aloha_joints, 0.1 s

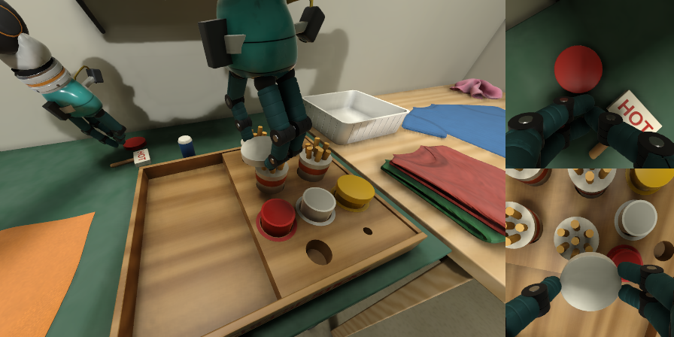R joints 91 49 -82 115 -93 86 70, 376 -110 144, 1 -11 -99, -97 -26 2, 50, tips 0 -34 145, 12 33 146, -12 33 146. L joints 73 34 -64 53 -104 62 -92, 651 150 50, 28 -19 -94, -56 -83 0, 0, tips 0 4 145, 12 -4 147, -12 -6 146. Torso joints 486. Base. Head -20 40. Camera 188 -29 272, 72 -26 -64, -34 -94 0
[1.283, 0.591, -1.111, 0.927, -1.818, 1.080, -1.608, 0.00, 0.000, 0.004, 0.145, 0.012, -0.004, 0.147, -0.012, -0.006, 0.146, 1.583, 0.853, -1.431, 2.012, -1.616, 1.500, 1.224, 0.39, 0.000, -0.034, 0.145, 0.012, 0.033, 0.146, -0.012, 0.033, 0.146, 0.486, 0.000, 0.000, 0.000, -0.350, 0.700]

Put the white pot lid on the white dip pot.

[1.283, 0.591, -1.111, 0.927, -1.819, 1.080, -1.608, 0.00, 0.000, 0.002, 0.144, 0.012, -0.002, 0.146, -0.012, -0.006, 0.145, 1.540, 0.958, -1.416, 2.128, -1.610, 1.470, 1.331, 0.28, 0.000, -0.027, 0.144, 0.012, 0.028, 0.146, -0.012, 0.027, 0.145, 0.486, 0.000, 0.000, 0.000, -0.349, 0.700]
